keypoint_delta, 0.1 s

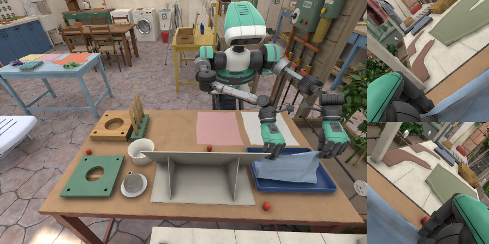R 342 563 454, 1 98 -20, 7 -20 -98, 0, tips 16 38 125, 20 51 126, 4 48 126, -12 47 121, -28 49 109. L 532 557 449, -6 98 -20, 14 20 97, 0, tips 15 -38 124, 21 -51 126, 4 -48 126, -12 -47 122, -28 -49 110. Base. Camera 696, -2 63 77, 100 3 0

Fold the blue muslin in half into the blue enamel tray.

R497465504502498492502497492t501516495i500491497m500495498r500500500 L501464503498499493498498493t501485494i499511496m500506497r500500500l500500500 B500500500
